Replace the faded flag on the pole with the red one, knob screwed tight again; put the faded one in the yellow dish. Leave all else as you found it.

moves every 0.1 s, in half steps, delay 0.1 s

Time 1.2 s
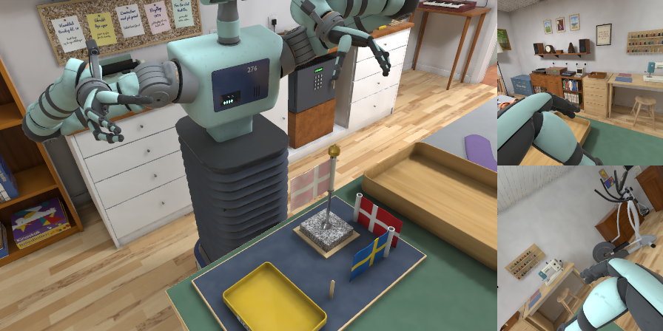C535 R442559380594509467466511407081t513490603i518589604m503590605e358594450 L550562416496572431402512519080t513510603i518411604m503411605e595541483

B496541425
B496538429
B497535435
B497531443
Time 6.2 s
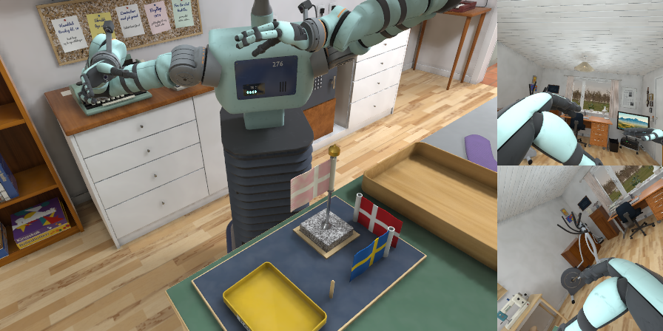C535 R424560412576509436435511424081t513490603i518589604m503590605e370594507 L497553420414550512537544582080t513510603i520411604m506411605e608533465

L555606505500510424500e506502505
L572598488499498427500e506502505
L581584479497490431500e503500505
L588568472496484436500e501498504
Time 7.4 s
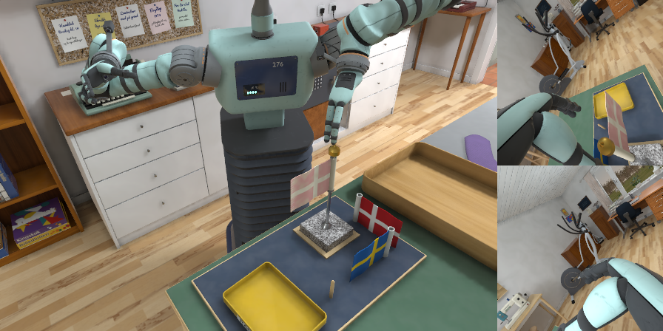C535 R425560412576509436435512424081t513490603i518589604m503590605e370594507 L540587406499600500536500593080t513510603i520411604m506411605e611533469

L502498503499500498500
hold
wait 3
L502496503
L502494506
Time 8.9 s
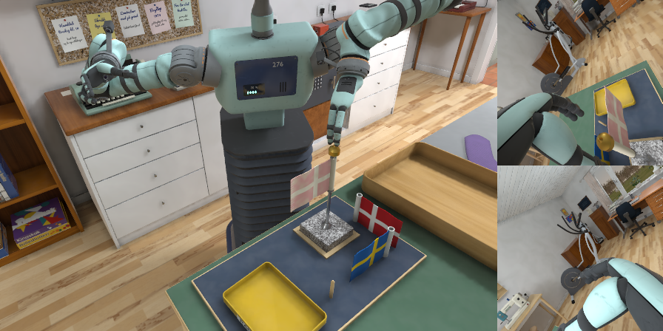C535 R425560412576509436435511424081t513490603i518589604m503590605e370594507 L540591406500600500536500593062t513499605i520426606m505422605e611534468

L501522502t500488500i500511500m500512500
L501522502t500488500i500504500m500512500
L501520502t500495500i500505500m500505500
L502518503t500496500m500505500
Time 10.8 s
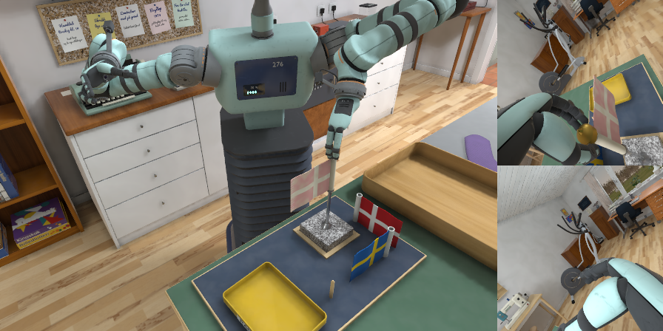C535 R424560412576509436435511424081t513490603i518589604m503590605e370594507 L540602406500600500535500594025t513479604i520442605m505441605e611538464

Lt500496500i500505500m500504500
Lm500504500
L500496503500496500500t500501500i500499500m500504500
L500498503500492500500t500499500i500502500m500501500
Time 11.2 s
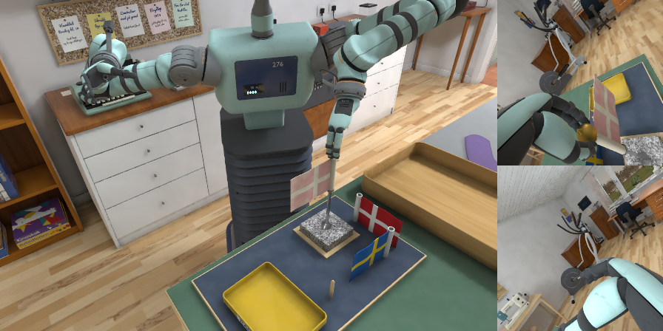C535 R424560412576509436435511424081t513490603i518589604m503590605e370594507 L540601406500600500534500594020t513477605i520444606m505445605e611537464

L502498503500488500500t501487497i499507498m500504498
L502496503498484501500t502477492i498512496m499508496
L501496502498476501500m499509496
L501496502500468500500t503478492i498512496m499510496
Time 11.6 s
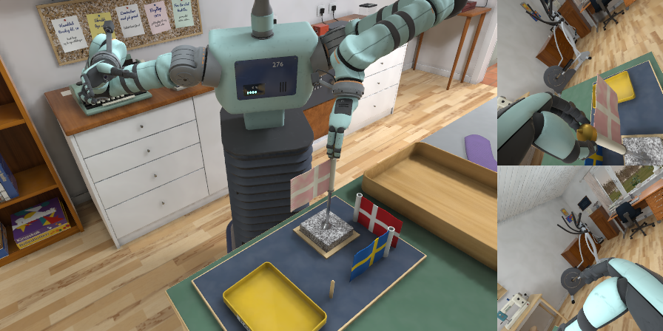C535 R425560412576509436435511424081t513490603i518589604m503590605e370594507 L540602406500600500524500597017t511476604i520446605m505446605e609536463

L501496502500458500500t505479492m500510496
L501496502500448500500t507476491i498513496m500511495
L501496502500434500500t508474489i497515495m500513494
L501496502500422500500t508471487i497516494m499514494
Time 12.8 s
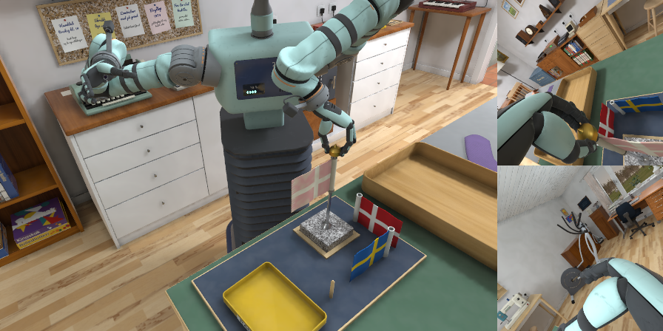C535 R424560412576509436435512425081t513490603i518589604m503590605e370594507 L540601406500600500400500498016t512475604i521446605m506448605e570532447

L504498502500398500500
L504498502498398501500
L504498502498398501500
L504498502501398502500
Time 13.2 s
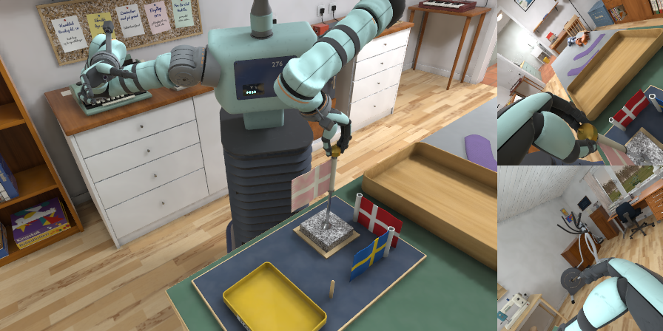C535 R424560412576509436435512425081t513490603i518589604m503590605e370594507 L540601406501600499430500429016t512475604i521446605m506448605e568539443

L504498502501398502500
L506498501498398501500
L507498503498398501500e581554496
L505498504500396503500
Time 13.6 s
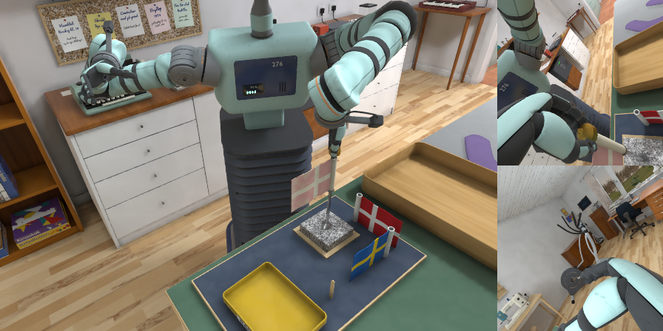C535 R424560412576509436435512424081t513490603i518589604m503590605e370594507 L540601406501600499499499400016t512475604i521446605m506447605e581549440

L507500503500396503500
L504500502500396503500
L504498502500396503500e586524537
L504498502500398503500
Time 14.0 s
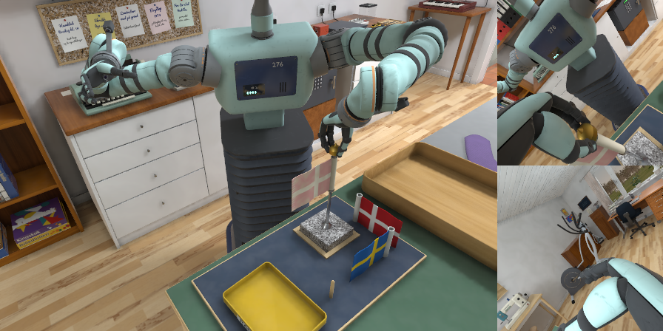C535 R425560412576509436436511424081t513490603i518589604m503590605e370594507 L540601406501600500570499428016t512475604i521446605m506448605e600556446

L502498503498396501500
L502498503497398502500t506470487
L503498505498410504500
L502498506498428504500
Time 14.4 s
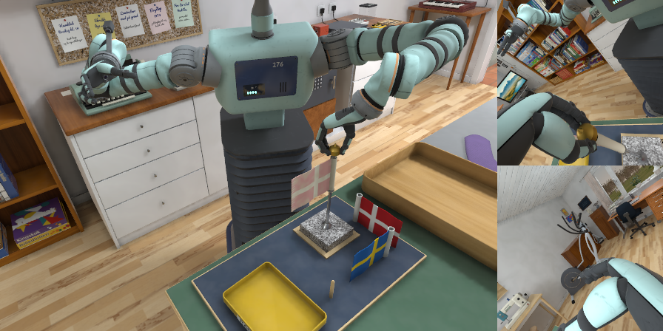C535 R425560412576509436436511424081t513490603i518589604m503590605e370594507 L540601406501600500600499496016t513475604i521446605m506448605e614556457

L501498504500460503500
L502498503500486503500
hold
hold
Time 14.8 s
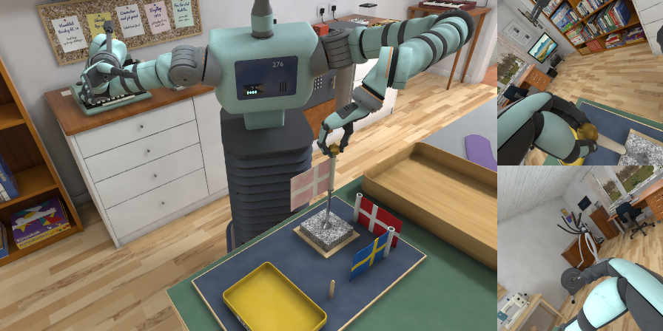C535 R424560412576509436435512424081t513490603i518589604m503590605e370594507 L540601406500600501598500522016t513475604i521446605m506448605e616554459

hold
Lt505477491i498513496m499509496
L501498504499502498500t502492498i499504499m500503499
L502498503499506498500t500501500i500499500m500499500
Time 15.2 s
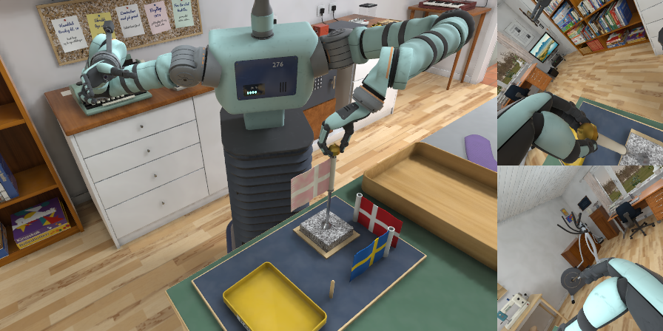C535 R425560412576509436435511424081t513490603i518589604m503590605e370594507 L540601406500600501598500522017t513476604i521445606m506447605e616554459

L502498503498510501500m500499500
L502498503498524501500t500502500i500499500m500498500
L502498503500542500500t500502500i500498500m500498500
L502498503500570500500t500506500i500495500m500495500
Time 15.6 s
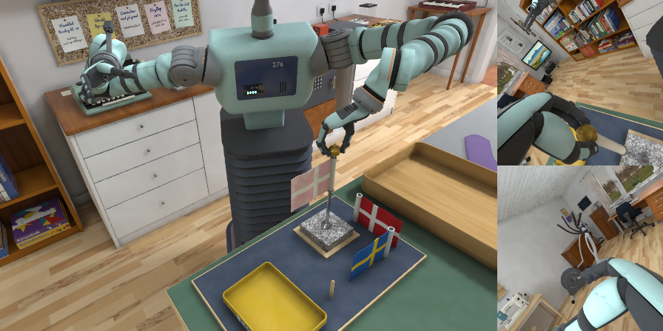C535 R425560412576509436435511424081t513490603i518589604m503590605e370594507 L540601406500600501600500503022t513478605i521443606m506444605e614556457

L501498502498594501500i499494500m500494500
L501498502498602501500t500504500i499497500m500494500
L501498502500604500500t500501500m500497500
L501496502499604498500m499500500
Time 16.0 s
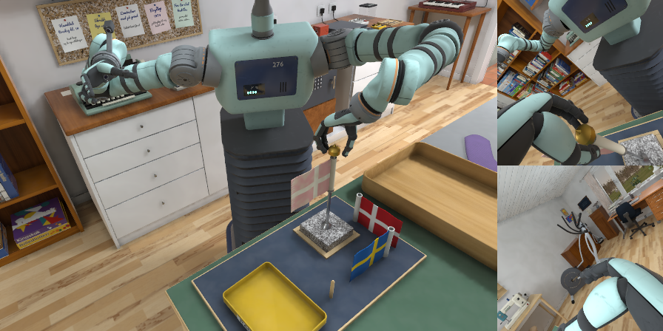C535 R425560412576509436435511425081t513490603i518589604m503590605e370594507 L540602406500600500576500435032t513483605i520439606m506437605e601557446

L500496503499606498500m500501500
L501498504499606498500
L502496503499604498500
L502496503499604498500
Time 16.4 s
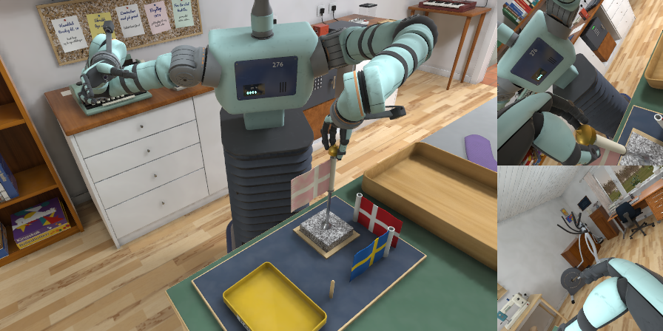C535 R424560412576509436435512425081t513490603i518589604m503590605e370594507 L540601406499600500508500400031t513483605i520439606m506438605e582550440

L502498503499606498500
L504498502499606498500
L504496502499606498500
L504496502499606498500
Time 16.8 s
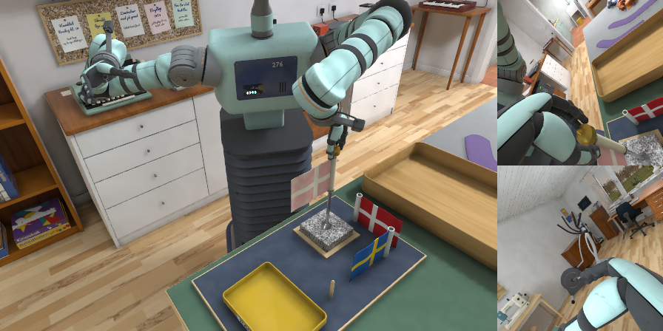C535 R424560412576509436435512424081t513490603i518589604m503590605e370594507 L540601406499600500434500425031t513483605i520439606m506438605e569540442

L504496502499604498500
L504496502500604500500
L502498503500604500500
L502498503498602501500
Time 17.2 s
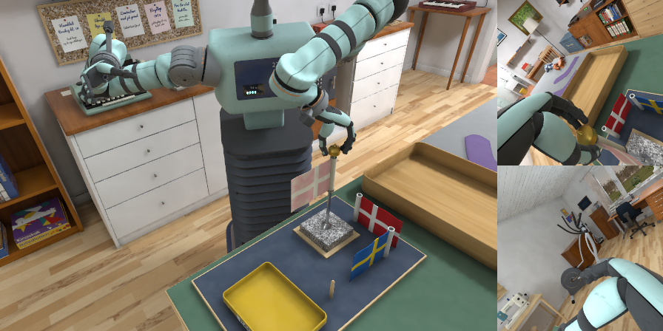C535 R424560412576509436436511424081t513490603i518589604m503590605e370594507 L540601406500600500400500495031t513483605i520439606m506438605e571532447

L502496503498602501500
L502496503500604500500
L501498502500604500500
L501496502501602502500
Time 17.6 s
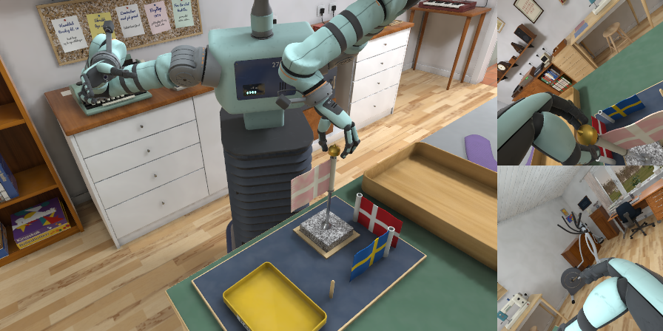C535 R424560412576509436436511424081t513490603i518589604m503590605e370594507 L540601406501600500426501568031t513483605i520439606m506438605e584528453

L502496503501602502500
L502498503500602503500
L504498502500600503500
L503498500501588502500
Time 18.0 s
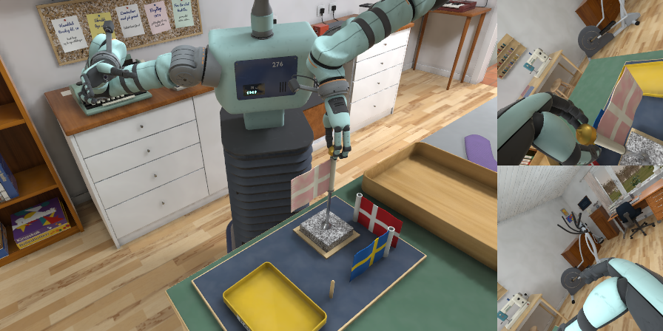C535 R425560412576509436436511424081t513490603i518589604m503590605e370594507 L540601406501600500496500600031t513483605i520439606m506438605e603533461

L503498500501570502500
L503496500500538503500
L503496500500512503500
hold
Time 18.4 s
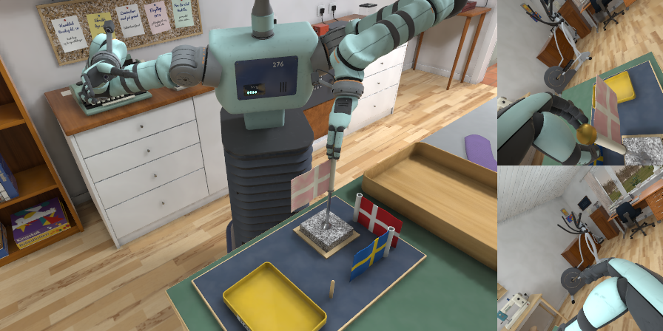C535 R425559412576509436435511424081t513490603i518589604m503590605e370594507 L540601406500600500529500596031t513483605i520439606m506438605e610537464

L501498502500498500500
hold
hold
Lt500497500i500504500m500503500
Lt500495500i500506500m500505500
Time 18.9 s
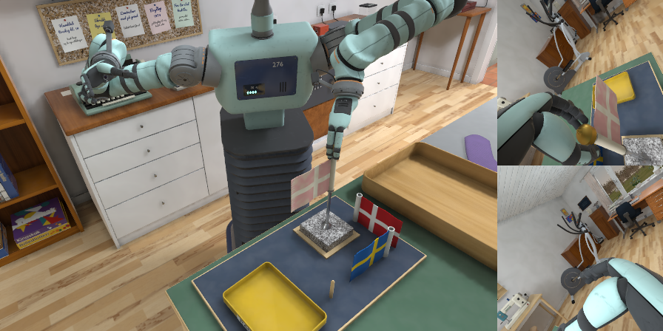C535 R424560412576509436435511424081t513490603i518589604m503590605e370594507 L540601406500600500528500596030t513482605i520440606m506439605e610537464

Lt500495500i500507500m500505500
Lt500495500i500507500m500505500
L501498502500498500500t500496500i500502499m500505500
L502498503500494500500t500501500i500503499m500501500
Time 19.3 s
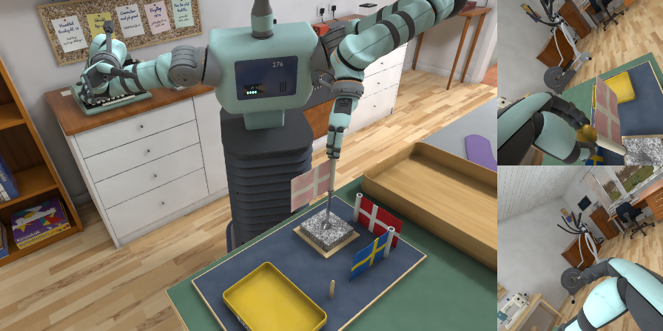C535 R424560412576509436435512424081t513490603i518589604m503590605e370594507 L540601406500600500528500596021t513478605i521445606m506444606e610537464

L502498503500482500500t500494498i499506498m500502498
L502498503500464500500t501489497i499508498m499504498
L502498503500434500500t501488497m499505498
L501496502500408500500i498508498
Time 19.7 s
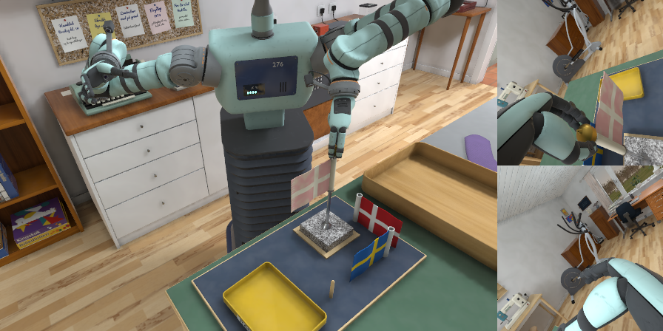C535 R425559412576509436435511425081t513490603i518589604m503590605e370594507 L540601406500600500499500600018t512476604i521445606m505446605e604534461

L501496502500396500500t502489497i498509498
L501498502500394500500t502487497i498510498m500504499
L501498502499392498500t503485495i498510497
L502496503500392497500t503484495i498510497m500505498
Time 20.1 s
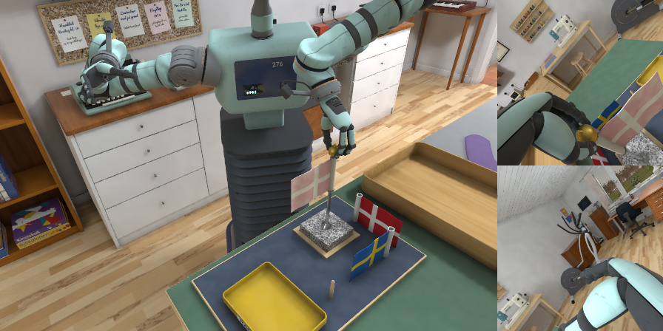C535 R424560412576509436435512425081t513490603i518589604m503590605e370594507 L540601406500600500427500569017t512477604i520446606m505447605e586529453

L502498503502394499500m500504498
L503498500500394500500
L504498502500394500500
L504498502500394500500
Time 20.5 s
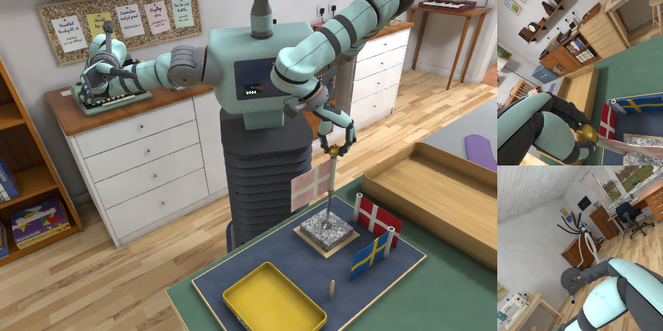C535 R424560412576509436435512425081t513490603i518589604m503590605e370594507 L540601406500600500400500494017t512477604i520446606m505447604e572532447

L502498503500394500500
L504498502500394500500
L504498502500394500500
L504498502500394500500
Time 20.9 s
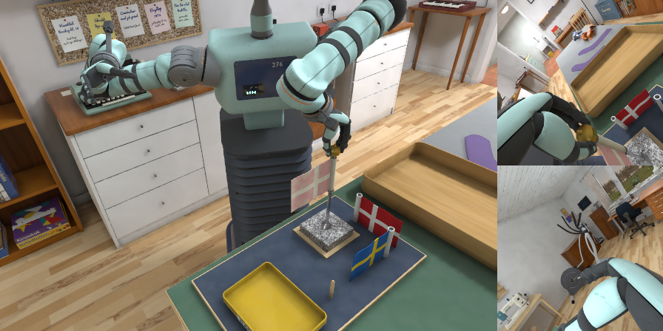C535 R424560412576509436435512425081t513490603i518589604m503590605e370594507 L540601406501600500436500424017t511476604i520446606m505447604e569539443

L504498502498394501500
L504498502498396501500
L504498502500396503500
L504498502500394503500
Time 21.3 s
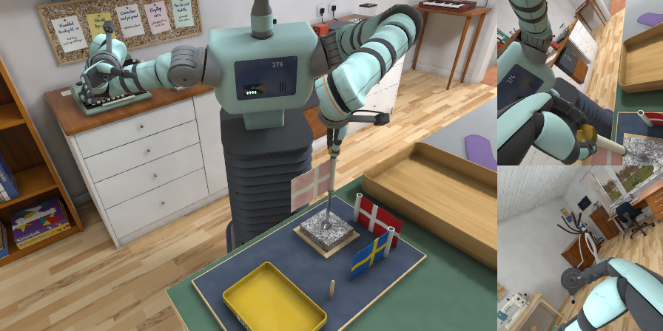C535 R424560412576509436436512424081t513490603i518589604m503590605e370594507 L540601406501600500510500400017t511476604i520446606m505447604e581549440

L505498504498392501500
L505498504498392501500
L504498502498392501500t505485495i498511496m500504499
L504498502497392502500
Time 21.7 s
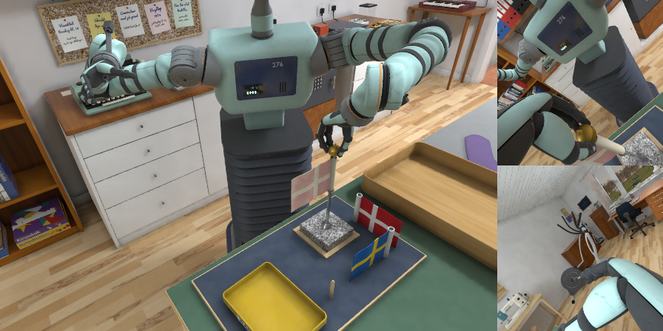C535 R424560412576509436436512424081t513490603i518589604m503590605e370594507 L540601406502600501579499439017t511476604i520446606m505446604e601556446

L504498502497392502500
L504498502498394504500
L502498503498408504500
L502496503497428502500
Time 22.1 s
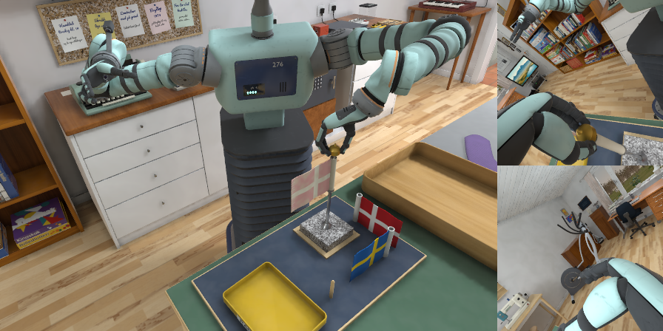C535 R425560412576509436436511424081t513490603i518589604m503590605e370594507 L540601406501600501599499511017t512476604i520446606m505446604e614556457

L502496503497460502500
hold
hold
L502496503497500500500
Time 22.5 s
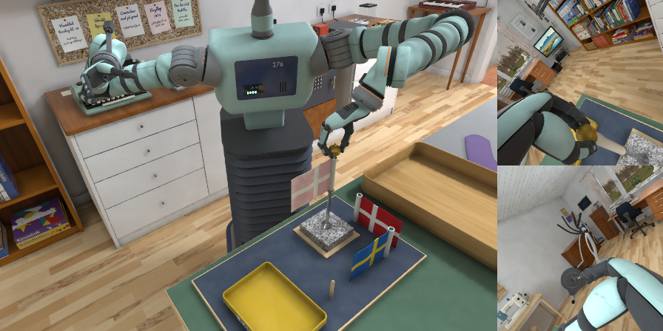C535 R424560412576509436435512424081t513490603i518589604m503590605e370594507 L540601406500600501596500528017t512476604i520446606m505446605e616554460

hold
Lt504490498i499509498m500502500
Lt503492498i499507498
Lt501497500i500502500m500501500
L502498503500502500500t499500500i499500500m500500499
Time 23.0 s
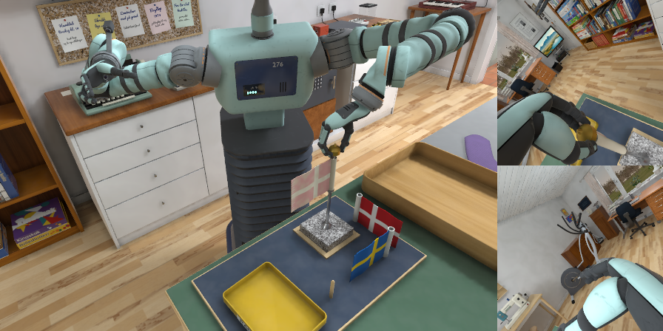C535 R424560412576509436435512424081t513490603i518589604m503590605e370594507 L540601406500600500596500528018t512477604i520445606m505446605e617554460

L502498503500504500500t500501500i500499500m500499500
L502498503500508500500t500502499i500498499m500498499
L502496503500524500500t500502500m500497500
L502496503500542500500t500505500i500494500m500495500
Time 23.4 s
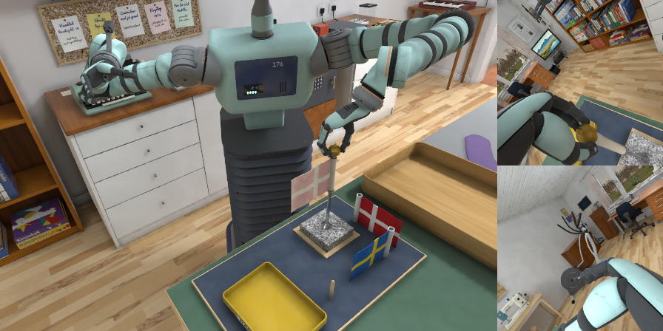C535 R425560412576509436435511424081t513490603i518589604m503590605e370594507 L540601406500600500598500519023t512478604i520442605m505443605e616555459

L501498502500570500500t501504501i499495500m500495501
L501498502500594500500t501503500i499497500m501495500
L500498503500604500500m501498500
L498498501499606498500i500501500
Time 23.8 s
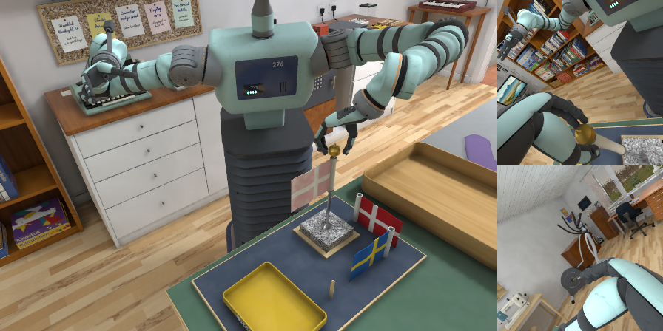C535 R425560412576509436435511425081t513490603i518589604m503590605e370594507 L540601406500600500590500457031t513482604i520438605m505438605e606558450

L500498503499606498500m500501500
L500496503500606500500
L501496502500608500500
L502496503499608498500
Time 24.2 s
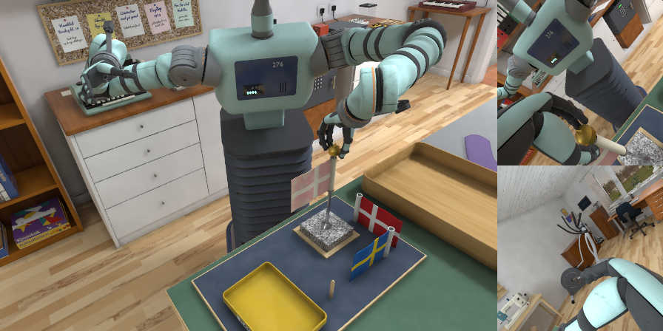C535 R424560412576509436435512425081t513490603i518589604m503590605e370594507 L540601406499600501532501405030t513482604i520439606m505439605e587553441

L502496503499606498500
L502498503499606498500
L504498502497608500500
L504496502496608498500
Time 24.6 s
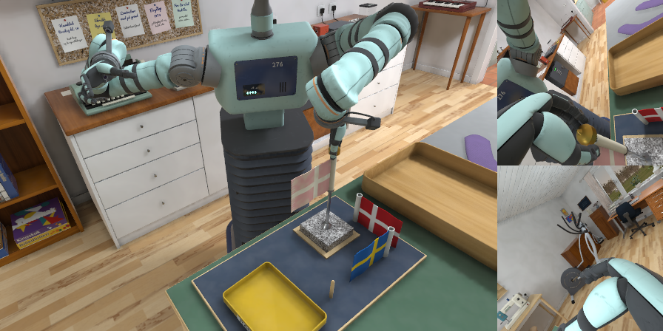C535 R424560412576509436435512425081t513490603i518589604m503590605e370594507 L540601406499600501453500411030t513482604i520439606m505439605e572543441

L504496502499606498500
L504496502499606498500
L504496502499606498500
L502496503500606500500
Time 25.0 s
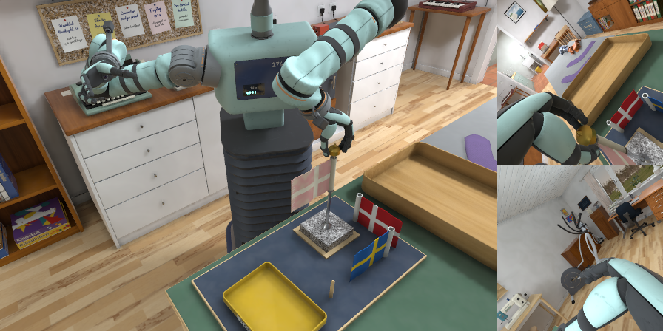C535 R424560412576509436436511424081t513490603i518589604m503590605e370594507 L540601406500600500404500473030t513482604i520439606m505439605e569534446

L502496503498604501500
L501496502498604501500
L501498502500604500500
L502498503500604500500
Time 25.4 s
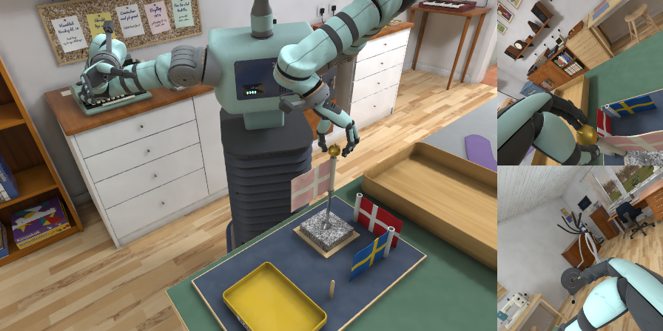C535 R424560412576509436436511424081t513490603i518589604m503590605e370594507 L540601406501600500414501550030t513482604i520439606m505439605e580528452

L502496503501604502500
L502496503501604502500
L502498503501604502500
L503498500500602503500
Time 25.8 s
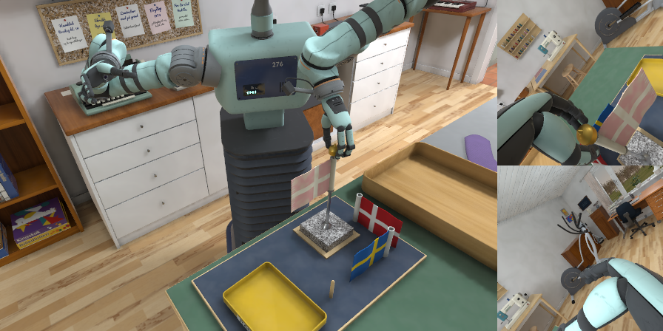C535 R424560412576509436436511424081t513490603i518589604m503590605e370594507 L540601407501600500476500597030t513482604i520439606m505439605e598531459

L503498500500588503500
L504498502501570502500
L503496500501540502500
hold
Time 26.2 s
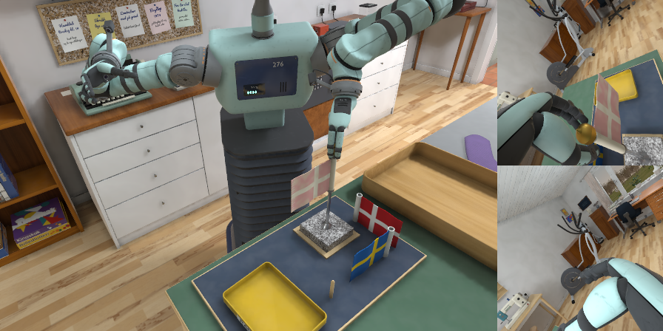C535 R425559412576509436436511424081t513490603i518589604m503590605e370594507 L540601406501600500528500596030t513482604i520439606m505439605e610537464

hold
L501498502
Lt500498501i500504500m500502501
Lt500496501i500506500m500504501
Lt500496500i500506500m500505500
